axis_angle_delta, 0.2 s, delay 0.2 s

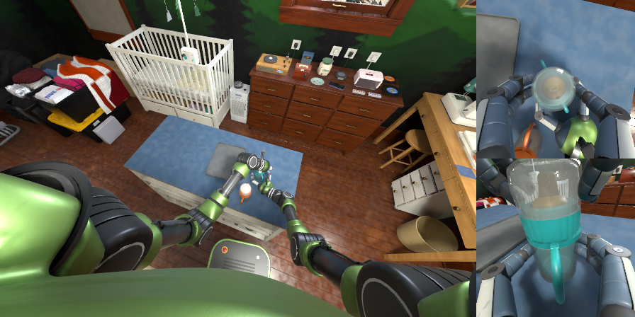R 588 -25 50, 88 44 -18, 45 -89 0, 57, tips 0 -38 145, 12 35 146, -12 37 146. L 587 -26 128, 46 -1 -89, -5 -100 -2, 56, tips 0 35 144, 12 -38 147, -12 -39 146. Base. Camera 102 13 944, 53 11 -84, 19 -98 0

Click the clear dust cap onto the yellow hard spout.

right position: 0.0 0.1 -0.2; rotation: -0.68 -0.64 -0.36 0.1; gripper: 4.3; thumb: 0.0 3.0 -0.9; index: 0.0 -2.5 -0.7; middle: 0.0 -2.6 -0.6
left position: 0.0 0.1 0.4; rotation: -0.85 0.48 0.20 0.2; gripper: 4.1; thumb: 0.0 -2.6 -0.7; index: 0.0 2.4 -0.5; middle: 0.0 2.5 -0.5
base: 0.0 0.0 0.0
